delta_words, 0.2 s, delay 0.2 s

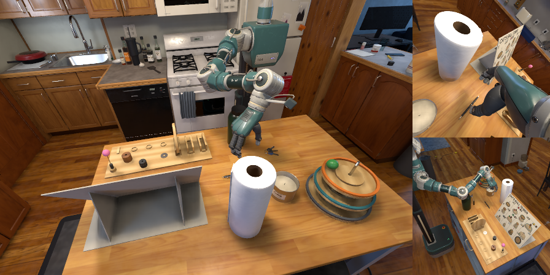R 128 448 478, 14 99 -3, -85 10 -51, 72, tips 15 3 125, 23 91 125, 6 90 126, -10 40 66, -21 39 60. Base. Camera 667, -2 64 77, 100 4 0

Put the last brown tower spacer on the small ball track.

R left 105 down 11 away 25 tipnear 5 cw 8 close 1t500500500i500500500m500500500r500500500l500500500 B500500500
